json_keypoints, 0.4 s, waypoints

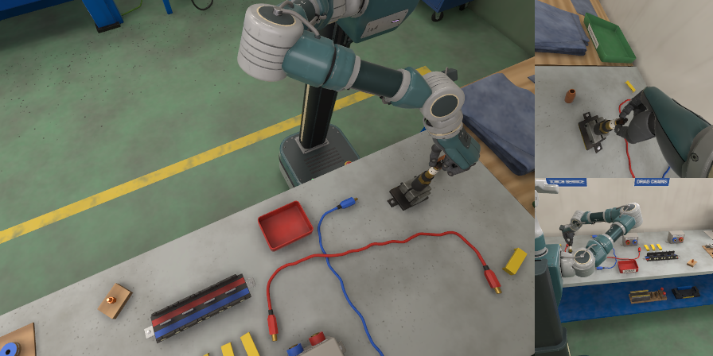R 521 -76 1007, 1 -1 -100, 77 63 0, 6, tips 15 31 125, 16 59 125, 7 45 63, -10 43 56, -22 41 51. Base. Camera 667 -576 1608, -43 16 -89, 41 91 -3
{"arm": {"points": [520.6, -74.8, 1127.0, 511.2, -84.5, 1007.0, 531.4, -68.0, 1007.0], "thumb": [14.7, 30.9, 125.0], "index": [16.0, 58.8, 125.1], "middle": [6.6, 45.2, 62.6], "ring": [-10.3, 42.9, 55.7], "little": [-21.9, 41.5, 50.7]}, "base": [0.0, 0.0, 0.000]}

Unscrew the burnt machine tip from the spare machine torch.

{"arm": {"points": [520.0, -75.8, 1127.0, 503.8, -78.2, 1007.0, 537.0, -76.4, 1007.1], "thumb": [14.8, 26.8, 124.0], "index": [15.0, 65.3, 125.1], "middle": [6.6, 44.3, 68.4], "ring": [-10.3, 41.3, 61.3], "little": [-21.4, 39.9, 55.3]}, "base": [-0.1, 0.0, 0.000]}
